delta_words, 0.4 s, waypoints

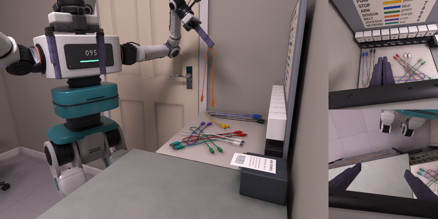R -257 60 665, 0 100 0, 74 0 68, 128. L 224 -14 1062, 60 76 -26, -40 0 -92, 2. Base. Camera 1193, -1 27 96, 100 4 0

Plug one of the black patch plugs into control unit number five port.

R right 0 tipaway 0 L right 27 down 8 near 145 cw 8 tipleft 1 close 2 B500500500
